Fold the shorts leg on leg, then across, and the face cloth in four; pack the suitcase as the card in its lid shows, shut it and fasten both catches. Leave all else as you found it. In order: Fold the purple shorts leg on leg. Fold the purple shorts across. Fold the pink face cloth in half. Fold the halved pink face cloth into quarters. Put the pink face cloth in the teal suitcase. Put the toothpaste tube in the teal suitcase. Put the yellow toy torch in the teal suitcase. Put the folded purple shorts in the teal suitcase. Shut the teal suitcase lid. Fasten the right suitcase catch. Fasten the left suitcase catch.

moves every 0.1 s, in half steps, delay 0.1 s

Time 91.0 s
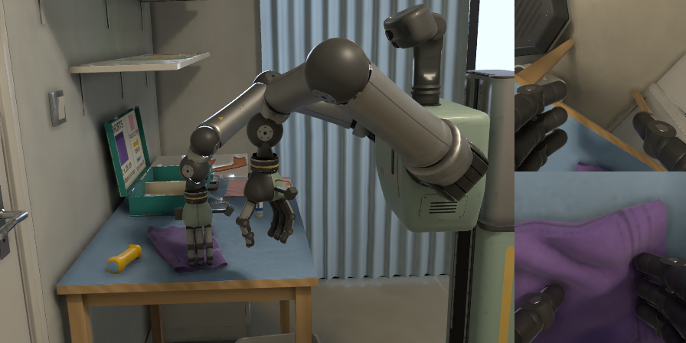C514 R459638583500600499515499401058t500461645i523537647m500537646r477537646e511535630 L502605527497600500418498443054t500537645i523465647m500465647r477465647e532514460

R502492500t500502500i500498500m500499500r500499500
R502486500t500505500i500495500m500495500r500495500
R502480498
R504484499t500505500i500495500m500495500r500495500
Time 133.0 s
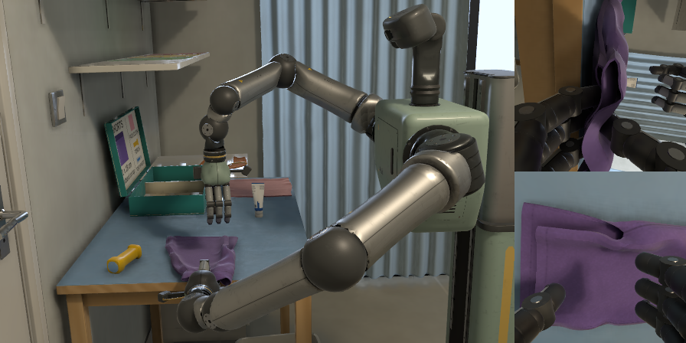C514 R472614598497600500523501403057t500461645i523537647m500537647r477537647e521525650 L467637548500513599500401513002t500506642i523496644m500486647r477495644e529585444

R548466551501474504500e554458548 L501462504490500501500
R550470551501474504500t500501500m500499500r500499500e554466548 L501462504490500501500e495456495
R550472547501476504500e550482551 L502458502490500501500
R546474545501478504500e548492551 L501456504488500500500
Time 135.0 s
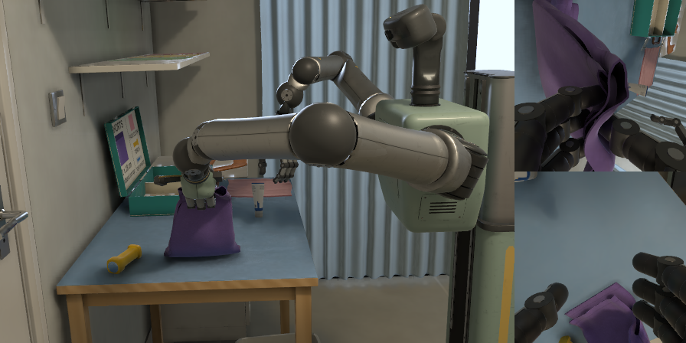C514 R510597632476597500572518433053t500464645i523535647m500535647r477535647e568525692 L466590563500559581500419559002t500505642i523495644m500485648r477495645e525537450

L501450520490500499500
L503450521490500499500e497458534
L501452520492500501500e499458534
L499454520492500501500
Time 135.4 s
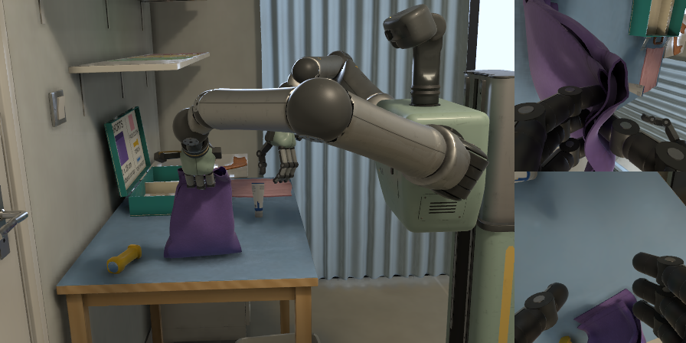C514 R510597632476597500572518432053t500464645i523535647m500535647r477535647e568525692 L466578568500565576500424565002t500505642i523495644m500485648r477495645e525526458

L499454520492500501500t500491496
L501454520492500501500
L501456520492500501500
L502458518494500499500i500503499
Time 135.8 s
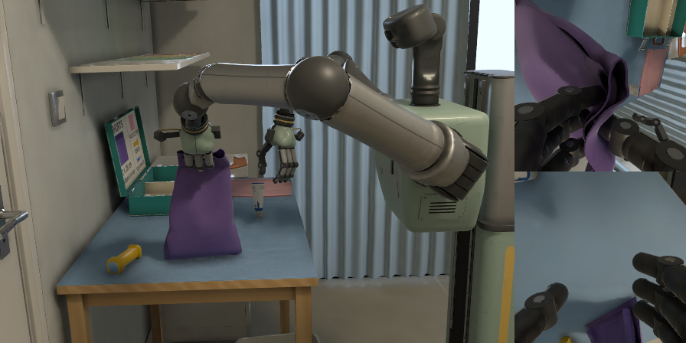C514 R510597632476597500572518432053t500464645i523535647m500535647r477535647e568525692 L466569573500570572500428570002t500505642i523495644m500485648r477495645e525519465

L502460516494500499500r500504498
L502460516496500501500
L502462516496500501500t500491496
L500464514496500501500
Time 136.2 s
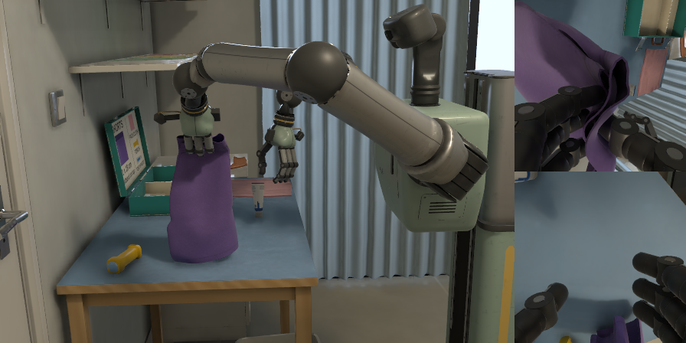C514 R510597632476597500572518432053t500464645i523535647m500535647r477535647e568525692 L466561577500573569500431573002t500504642i523495645m500485648r477495645e526514472

L500468514496500499500
L502470514496500499500m500514495
L502474512
L501484504
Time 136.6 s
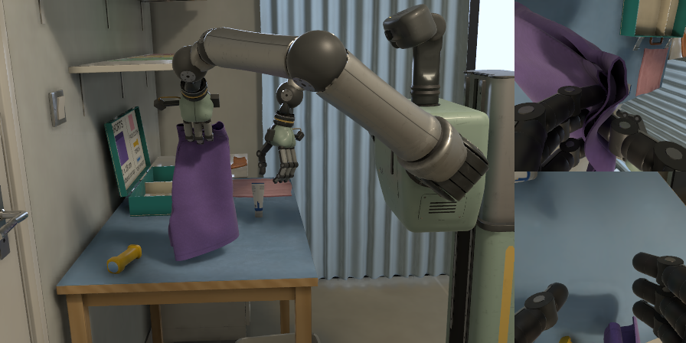C514 R510597632476597500572518432053t500464645i523535647m500535647r477535647e568525692 L466556580500574567500433574002t500504642i523495645m500485648r477495645e526511476

hold
hold
hold
hold
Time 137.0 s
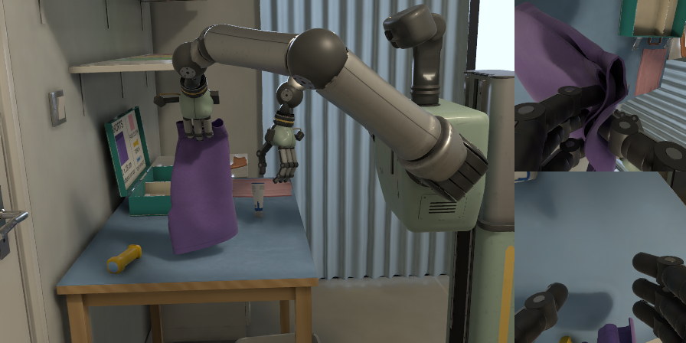C514 R510597632476597500572518432053t500464645i523535647m500535647r477535647e568525692 L466555580500574567500433574002t500504642i523495645m500484648r477495645e527510478

hold
hold
R503496496 L503498494
hold
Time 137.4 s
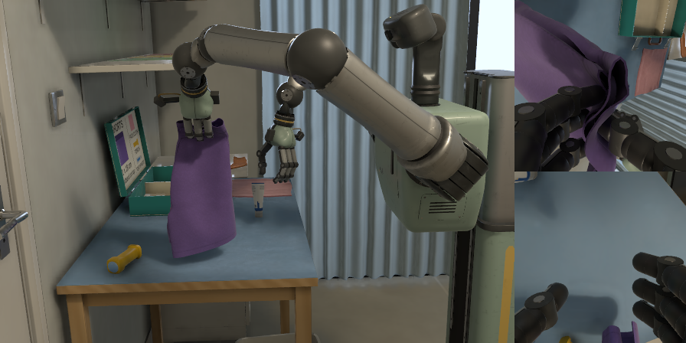C514 R510597632476597500572518432053t500464645i523535647m500535647r477535647e568525692 L466555580500574567500433574002t500504642i523495645m500484648r477495645e527510478

hold
hold
hold
hold
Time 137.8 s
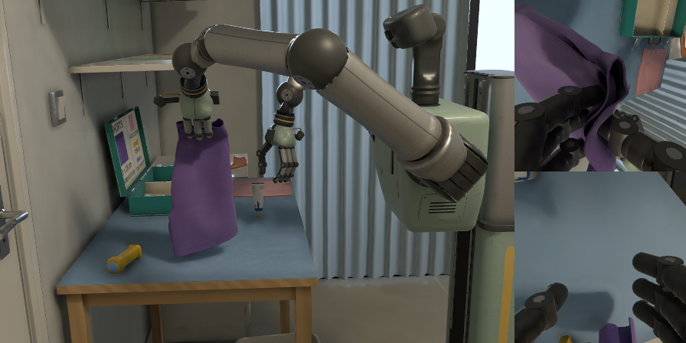C514 R510597632476597500572518432053t500464645i523535647m500535647r477535647e568525692 L466555580500574567500433574002t500504642i523495645m500484648r477495645e527510477

hold
hold
hold
hold
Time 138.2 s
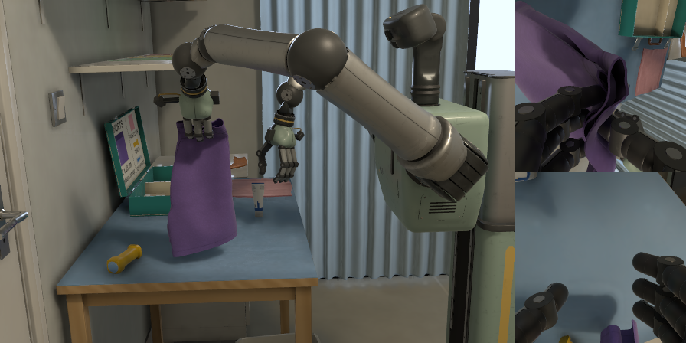C514 R510597632476597500572518432053t500464645i523535647m500535647r477535647e568525692 L466555580500574567500433574002t500504642i523495645m500484648r477495645e527510477

hold
hold
hold
hold
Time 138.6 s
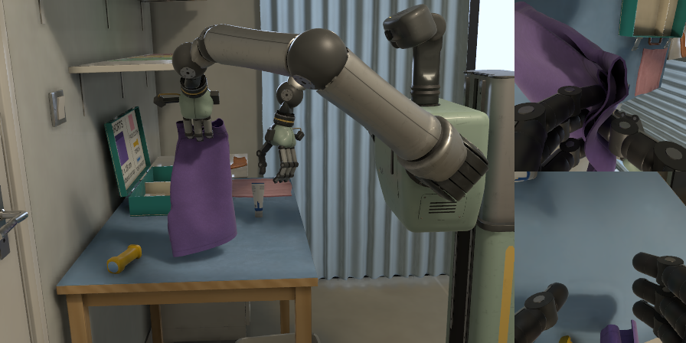C514 R510597632476597500572518432053t500464645i523535647m500535647r477535647e568525692 L466555580500574567500433574002t500504642i523495645m500484648r477495645e527510477

hold
hold
hold
hold
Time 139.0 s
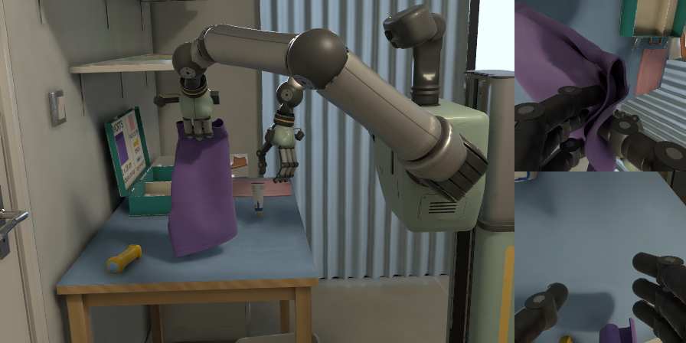C514 R510597632476597500572518432053t500464645i523535647m500535647r477535647e568525692 L466555580500574567500433574002t500504642i523495645m500484648r477495645e527510477

hold
hold
hold
hold
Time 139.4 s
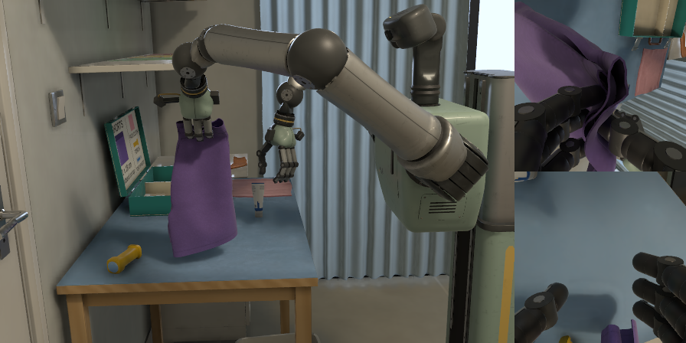C514 R510597632476597500572518432053t500464645i523535647m500535647r477535647e568525692 L466555580500574567500433574002t500504642i523495645m500484648r477495645e527510477

hold
hold
hold
hold
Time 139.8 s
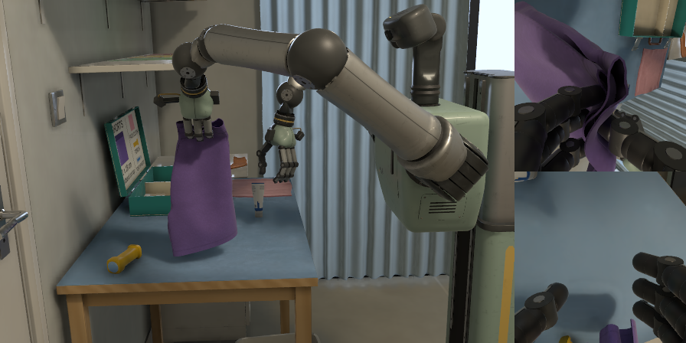C514 R510597632476597500572518432053t500464645i523535647m500535647r477535647e568525692 L466555580500574567500433574002t500504642i523495645m500484648r477495645e527510477

hold
hold
hold
hold
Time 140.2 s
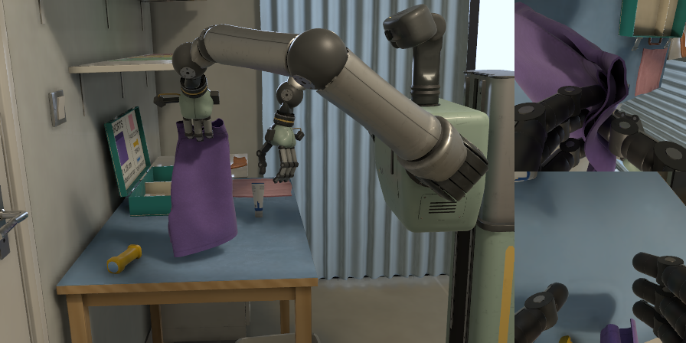C514 R510597632476597500572518432053t500464645i523535647m500535647r477535647e568525692 L466555580500574567500433574002t500504642i523495645m500484648r477495645e527510477

hold
L503502504498500500500
L504508513
L504512517496500501500
L502512514496500501500
L502514512496500501500
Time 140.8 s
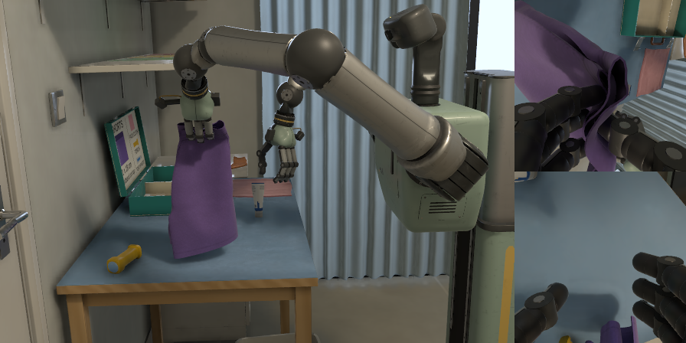C514 R510597632476597500572518432053t500464645i523535647m500535647r477535647e568525692 L466557582500576565500435576002t500504642i523495645m500484648r477495645e526510480

L503516508
L505518507496500499500
L503518504496500499500
L504520503496500501500
